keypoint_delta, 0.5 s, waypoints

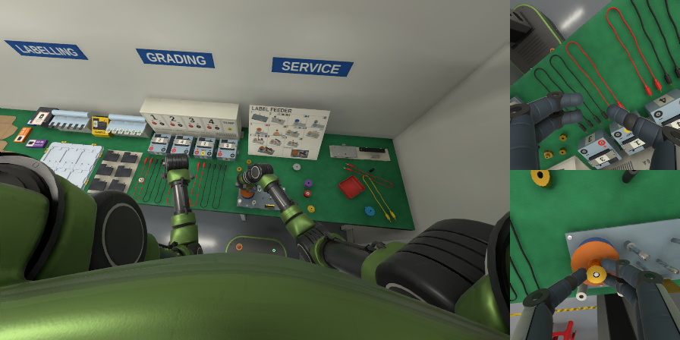R -42 928 323, 0 100 -2, 99 0 -13, 17, tips 0 -18 144, 12 16 146, -12 17 146. L -338 842 366, 0 100 0, -70 0 72, 28, tips 0 23 129, 12 -22 131, -12 -22 130. Base. Camera 1010, 0 91 42, 100 0 0

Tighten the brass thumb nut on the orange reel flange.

R500499499515501501486501502t500520492i500485494m500482493 L500500500503500497496499504t500499500i500500500m500501500 B501500500
